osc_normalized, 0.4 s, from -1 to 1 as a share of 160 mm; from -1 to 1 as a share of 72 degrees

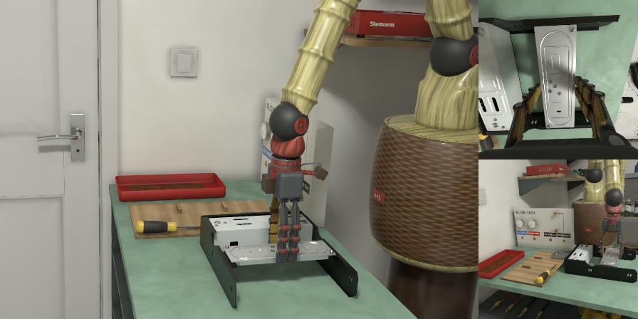R 539 193 80, 0 0 -100, -1 100 0, 75. Camera 976 1344 620, -27 -92 -27, -96 26 5

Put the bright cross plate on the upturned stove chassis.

[0.001, 0.000, -0.051, 0.000, 0.000, 0.000, 0.00]
